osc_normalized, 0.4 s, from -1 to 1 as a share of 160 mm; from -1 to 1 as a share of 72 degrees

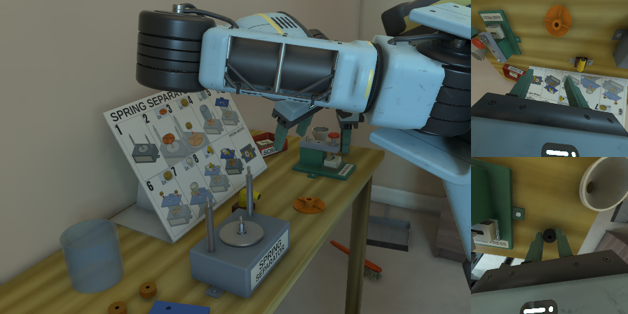R 479 -203 26, 1 0 -100, 64 -77 1, 26. L 404 126 166, 43 -17 -89, 4 98 -17, 62. Base. Camera -155 798 493, 68 -62 -39, -69 -72 -4

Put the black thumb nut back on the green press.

[0.008, 0.036, 0.379, 0.000, 0.000, 0.185, 0.61, 0.000, 0.000, 0.000, 0.000, 0.000, 0.000, -0.13, 0.000, 0.000, 0.000]
